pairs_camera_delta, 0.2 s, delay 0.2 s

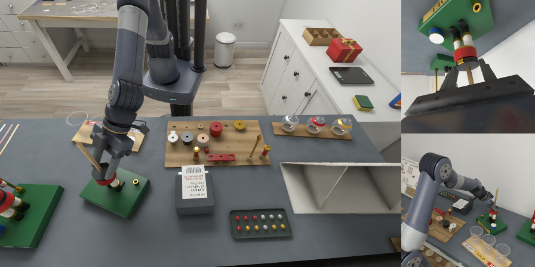R -278 100 548, -41 87 28, 80 49 -34, 52. Base. Camera 667, 3 -61 -79

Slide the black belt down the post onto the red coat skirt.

position x=+0 y=+3 z=+4 grip=-10
